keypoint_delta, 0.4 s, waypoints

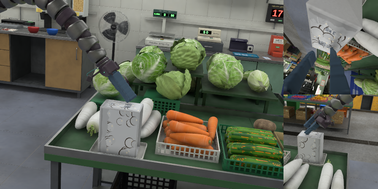R -14 485 1483, 65 74 -15, -23 38 90, 55. Camera 734, 3 30 95, 100 -9 0

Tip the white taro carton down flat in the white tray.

R499506500501499498502500498
